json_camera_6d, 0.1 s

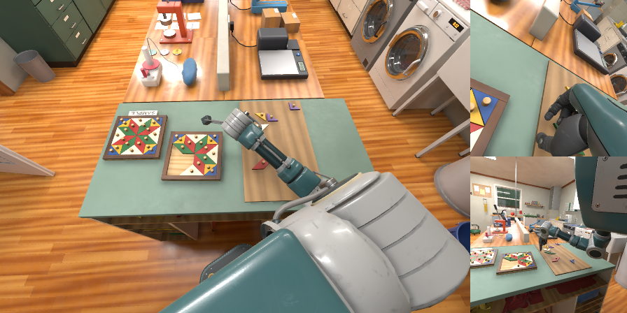R 13 -90 776, 1 49 87, 20 -86 48, 11, tips 15 28 124, 15 66 125, 6 44 74, -10 41 66, -22 39 59. Base. Head -32 60. Camera 695, 0 -49 -87
{"arm": {"position": [0.013, -0.090, 0.776], "rotation": [-0.981, -0.168, 0.100, 0.196, -0.857, 0.477], "gripper": 0.011, "thumb": [0.015, 0.028, 0.124], "index": [0.015, 0.066, 0.125], "middle": [0.006, 0.044, 0.074], "ring": [-0.010, 0.041, 0.066], "little": [-0.022, 0.039, 0.059]}, "base": [0.000, 0.000, 0.000], "head": [-0.551, 1.052]}

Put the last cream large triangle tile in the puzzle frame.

{"arm": {"position": [0.057, -0.121, 0.794], "rotation": [-0.952, -0.264, 0.154, 0.305, -0.832, 0.464], "gripper": 0.012, "thumb": [0.015, 0.028, 0.124], "index": [0.015, 0.065, 0.125], "middle": [0.006, 0.044, 0.074], "ring": [-0.010, 0.041, 0.066], "little": [-0.021, 0.039, 0.059]}, "base": [0.000, 0.000, 0.000], "head": [-0.551, 1.052]}
